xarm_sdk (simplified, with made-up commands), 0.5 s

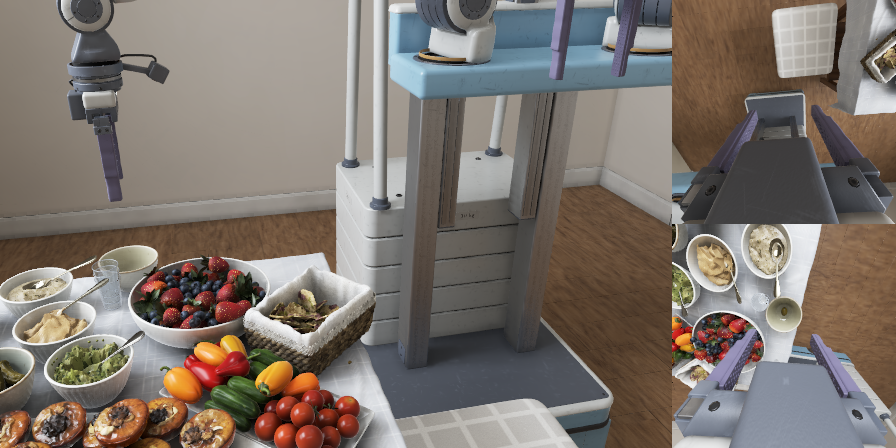R 399 -747 176, 0 0 -100, -100 -9 0, 80. L 558 -109 340, 0 0 -100, 0 -100 0, 80. Camera 1271 -607 491, -88 19 -42, 22 98 0
right.set_servo_cartesian([398.6, -746.7, 176.5, -179.9, 0.1, -85.0])
right.set_gripper_position(846)
left.set_servo_cartesian([558.4, -109.3, 340.4, 180.0, 0.0, 0.0])
left.set_gripper_position(850)

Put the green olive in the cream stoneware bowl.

finish()
